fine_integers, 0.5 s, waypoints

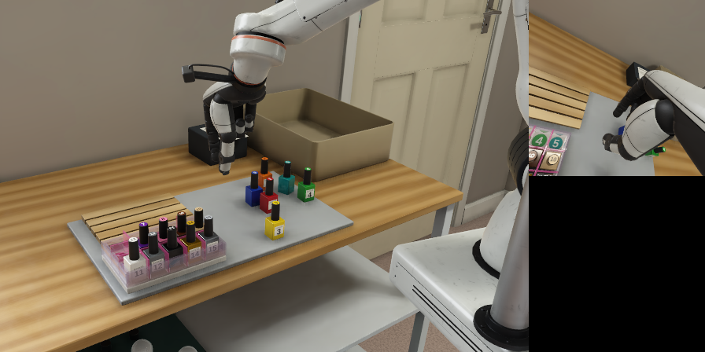R 466 409 157, -1 2 -100, 100 -4 -1, 23, tips 22 36 176, 22 97 178, 9 62 105, -14 57 94, -31 55 85. Camera -487 717 593, 83 -35 -43, -37 -93 4
46610,40898,15677,-22539,-21602,-170,2253,2178,3558,17623,2163,9732,17826,850,6151,10485,-1379,5709,9360,-3052,5539,8457

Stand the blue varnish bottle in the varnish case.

52294,31369,12595,-27239,-15545,-83,2119,2149,3525,17626,2101,9637,17816,830,6192,10520,-1382,5715,9334,-2999,5563,8379
